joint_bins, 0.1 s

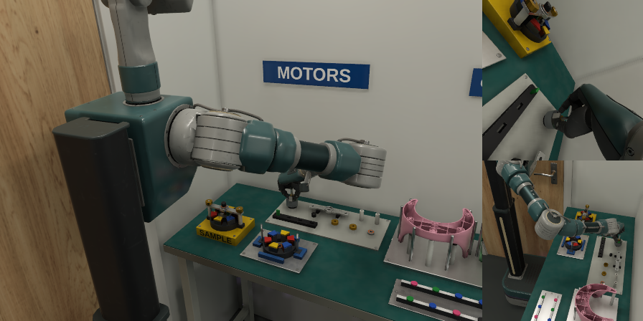R joints 63 44 -88 79 112 -34 -85, 599 -100 54, 37 8 -93, -1 100 9, 6, tips 15 32 125, 16 60 126, 7 45 64, -10 41 56, -22 42 51. Torso joints 771. Base. Camera -541 -541 737, 80 44 -41, 46 -89 -7

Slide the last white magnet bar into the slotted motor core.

128 128 128 128 128 128 128 17 128 128 128 128 128 128 128 126 131 128 127 128 128 129 127 128 128 128 128
